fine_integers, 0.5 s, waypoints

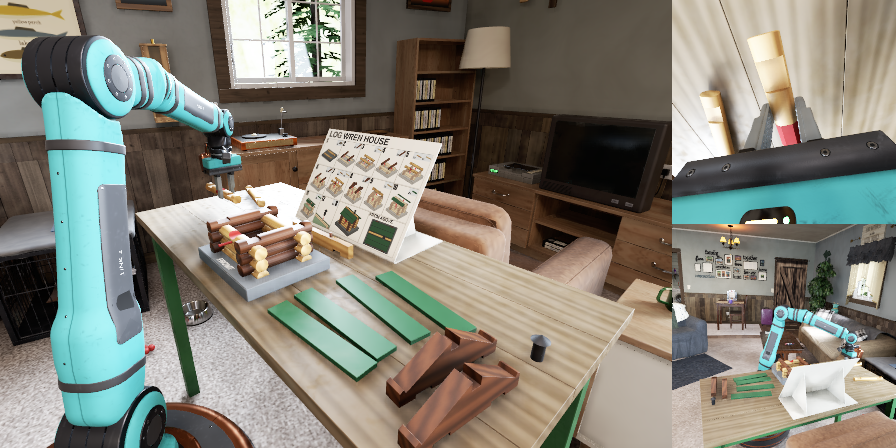R 523 503 68, 0 1 -100, -100 -2 0, 28. Camera 77 -614 405, 59 72 -37, 77 -64 -2
52344,50312,6818,-22391,22000,88,2815

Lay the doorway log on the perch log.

46146,32331,13058,-22297,22110,103,2527
